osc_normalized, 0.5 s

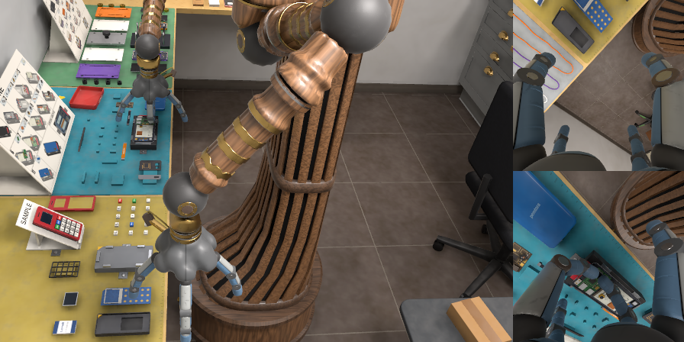R 392 -191 857, 0 0 -100, -1 100 0, 6, tips 0 -13 164, 117 0 176, 0 12 164, -117 0 176. L 262 686 1020, 0 0 -100, 0 -100 0, 195, tips 0 110 179, 110 0 179, 0 -110 179, -110 0 179. Base. Camera 255 1367 1937, -13 -76 -64, -99 9 9

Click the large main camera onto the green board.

[-0.002, 0.000, -0.053, 0.000, 0.000, 0.000, 1.00, 0.000, 0.000, 0.000, -0.005, 0.000, 0.007, 0.000, 0.000, 0.000, 0.005, 0.000, 0.007, 0.000, 0.000, 0.000, 0.000, 0.000, 0.000, -1.00, 0.000, 0.000, 0.000, 0.000, 0.000, 0.000, 0.000, 0.000, 0.000, 0.000, 0.000, 0.000, 0.000, 0.000, 0.000]
